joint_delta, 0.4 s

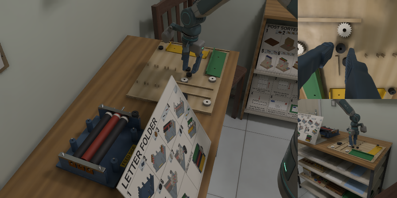R joints 32 57 77 1 42 71, 606 -360 52, 6 -2 -100, 96 -25 7, 31. Torso joints 245. Base. Camera 345 720 816, 29 -70 -65, -93 -36 -3

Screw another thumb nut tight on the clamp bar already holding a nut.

R501527494501480499500 B500500500
